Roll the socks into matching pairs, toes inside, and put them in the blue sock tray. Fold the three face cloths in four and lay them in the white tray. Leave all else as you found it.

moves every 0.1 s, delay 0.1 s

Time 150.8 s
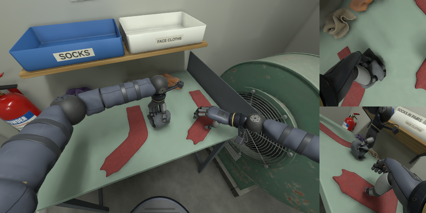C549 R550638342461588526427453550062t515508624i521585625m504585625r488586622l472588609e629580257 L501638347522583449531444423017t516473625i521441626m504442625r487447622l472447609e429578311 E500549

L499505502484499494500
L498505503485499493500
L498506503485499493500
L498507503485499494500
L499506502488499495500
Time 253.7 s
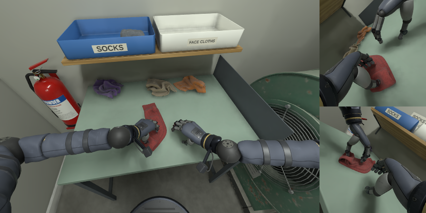C549 R520637322469589534439454565056t515511624i521582625m504582625r488583622l473585609e623576273 L488645325511598515442519421054t515488624i521419625m504419625r487419622l472416609e389594282 E500549

L500507500
hold
hold
hold
L500505501502500499500t501491500i500508500m500508500r500508500l500508500
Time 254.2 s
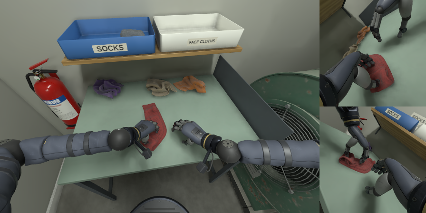C549 R520637322468589534439453565056t515511624i521582625m504582625r488583622l473585609e623576273 L488645325511598515442519421054t514487624i521419625m504419625r487419622l472416609e389594282 E500549

L500505501503500497500t501487500i500512500m500512500r500512500l500511500
L500506501503500497500i500512500m500512500r500512500l500511500
L500505502503500497500t501490500i500511500m500512500r500513500l500511500
L500504502503500498500t501492500i500511500m500512500r500512500l500512500
L500504502503500498500t500493501i500509500m500505500r500506500l500505500
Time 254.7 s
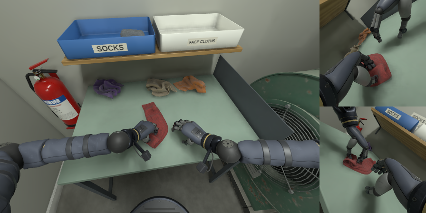C549 R520637322468589534439453565056t515511624i521582625m504582625r488583622l473585609e623576273 L488645326515597520443525422020t515470623i521435625m504436625r487436622l472433610e388596280 E500549

L500504501503500498500t500495501i500504500m500505500r500504499l500505500
L500503501504500497500t500500501i500503500
L500503501504500497500t501498499i500503499m500503499r500505500l500506500
L500504501504500497500t502485495i500510497m500506498r500506500l501507500
L500504501505500496500t503477490i499514495m500508497
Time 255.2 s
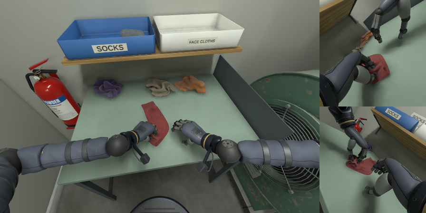C549 R520637322468589534439453565056t515511624i521582625m504582625r488583622l473585609e623576273 L488646326519594526444533424004t515461623i521443624m504441625r487443622l472441610e387599276 E500549

L500503501506500495500t502483493i499510497m500506498
L500502500506499495500t501487495i499509497r500502500
L500501500506499496500t501492497i500508498m500503499l500501500
Lt501495498i500507498r500502500l500502500
L500501501t500498500i500505499m500502500
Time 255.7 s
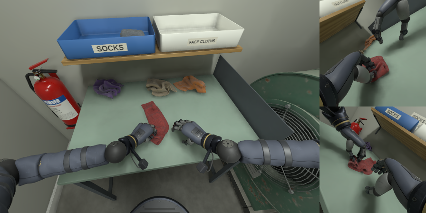C549 R520637322468589534439453565056t515511624i521582625m504582625r488583622l473585609e623576273 L489646327526590535447544427001t516459622i521443625m504443625r487447622l473445610e386603270 E500549

Lt500500501i500504499r500502500
Lt500501501i500503499m501501500
Ll500501500
Lt500502501r500502500
Li500502500
hold
Lt499503501
Ll500501500
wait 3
L501502501500497500500
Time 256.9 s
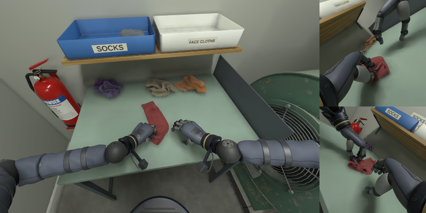C549 R520637322468589534439453565056t515511624i521582625m504582625r488583622l473585609e623576273 L489646327526590536447544427003t516461623i521443626m504443625r487449622l473448610e386602270 E500549

L503502502500494500500
L505501503500490500500
L506501505500487500500
L507501505500486500500e520516502
L506501505500486500500
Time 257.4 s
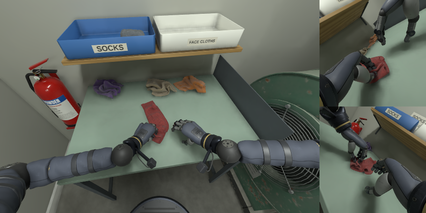C549 R520637322469589534439454565056t515511624i521582625m504582625r488583622l473585609e623576273 L491645329518590540463544418003t515462624i521444626m504443625r487449622l473448610e393610270 E500549

L506502505500486500500
L506502506500486500500
L506501506499486500500
L505502506499486500500
L504502507500486501500
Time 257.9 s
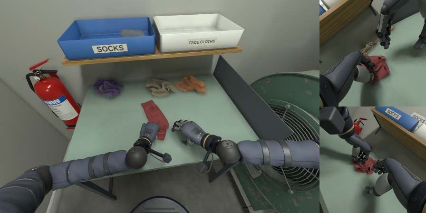C549 R520637322468589534439454565056t515511624i521582625m504582625r488583622l473585609e623576273 L494646332508590543485544411003t514462624i521444626m504443625r487449622l473448610e405618270 E500549

L504502507500486501500e526512504
L504502507500486500500e526510504
L504501507500486500500
L504501507500486500500
L503502508500486500500
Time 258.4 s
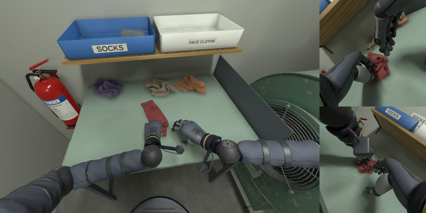C549 R520637322469589534439453565056t515511624i521582625m504582625r488583622l473585609e623576273 L495645335498590544505544410003t514462624i521444626m504443625r487449622l473448610e419623272 E500549

L503502508500486500500
L502502508500486501500
L501502506500489501500
L501502504499492500500
hold
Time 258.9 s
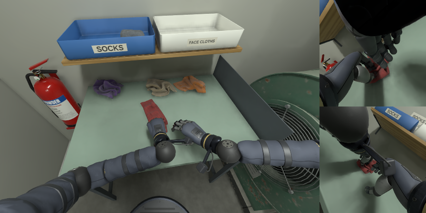C549 R520637322468589534439453565056t515511624i521582625m504582625r488583622l473585609e623576273 L496645338489590542524544413003t514462624i521445626m504443625r487449622l473448610e430626272 E500549

hold
hold
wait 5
R506502501
R512503502
R518504503
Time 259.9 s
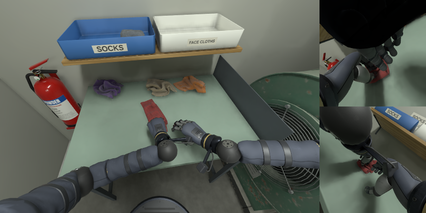C549 R523638322469589534439454565056t515511624i521582625m504582625r488583622l473585609e625575271 L496645338489590542524544413003t514462624i521445626m504443625r487449622l473448610e431626272 E500549

R521505504500499501500
R522503506500495501500
R521501508501490501500
R519500511501487501500
R517501513500485501500
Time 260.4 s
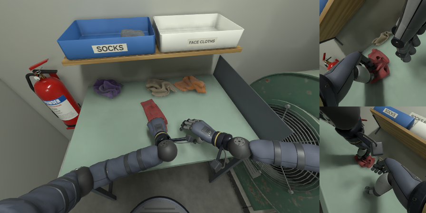C549 R533639326463588531433452556056t515511624i521582625m504582625r488583622l473585609e629573262 L496645338489590542524544413003t514462624i521445626m504443625r487449622l473448610e431626272 E500549

R516501517500484500500
R517501520500485500500e496521493
R514499523501485501500
R512498524501485501500
R508497521500488501500
